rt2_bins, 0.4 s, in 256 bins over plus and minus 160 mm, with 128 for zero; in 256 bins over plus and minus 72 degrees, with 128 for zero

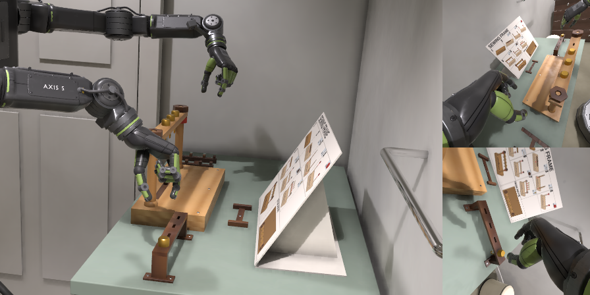R 606 -260 152, 21 -33 -92, 85 53 1, 22, tips 15 21 124, 15 73 125, 6 44 74, -10 40 66, -21 39 59. L 601 360 270, -21 -26 -94, -78 63 0, 37, tips 15 -11 124, 15 -82 125, 6 -44 74, -10 -40 66, -21 -39 59. Base. Camera 867 -1336 547, -13 96 -25, 99 15 7

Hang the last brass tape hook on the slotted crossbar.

0 133 114 106 128 128 128 196 128 128 128 128 128 128 128 128 128 128 128 128 128 128 128 128 128 128 128 128 128 158 128 128 128 128 128 128 128 128 128 128 128 128 128 128 128 128 128 128
